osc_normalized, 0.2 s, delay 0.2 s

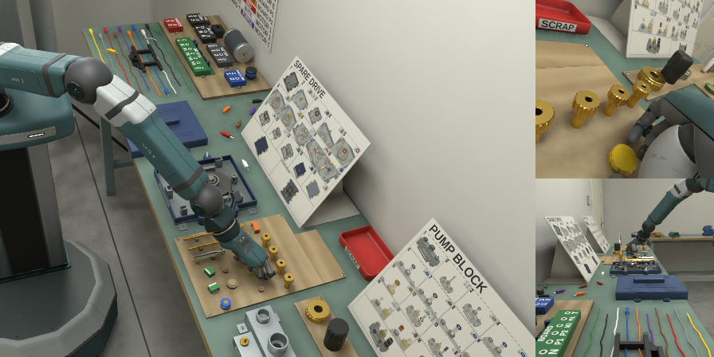R 590 532 1, -8 19 -98, 88 47 2, 25, tips 16 19 106, 16 74 107, 6 44 74. Base. Camera 1366 91 1109, -65 36 -67, 39 91 12

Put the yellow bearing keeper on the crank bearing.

[0.000, 0.000, 0.000, 0.000, 0.000, 0.000, 0.59, 0.007, 0.031, -0.001, 0.007, -0.027, 0.000, 0.000, 0.000, 0.000, 0.000, 0.000, 0.000]
